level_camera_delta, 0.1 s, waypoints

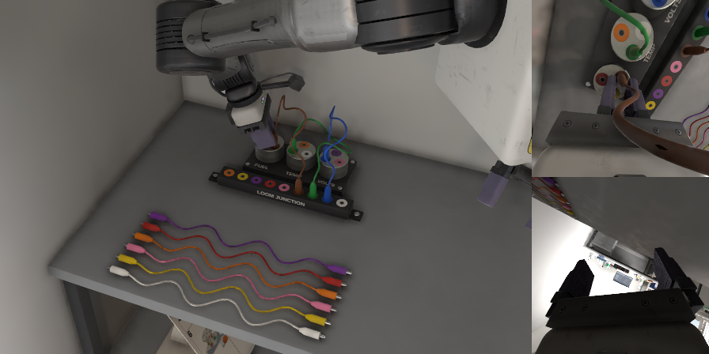R 398 844 863, -48 71 -52, 85 52 -7, 94. L -3 920 1153, 37 93 -5, -12 0 -99, 17. Base. Camera 1827, 0 66 75, 100 0 0

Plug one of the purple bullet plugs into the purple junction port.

R500499500501500500500 L489473502501500500500 B500500500
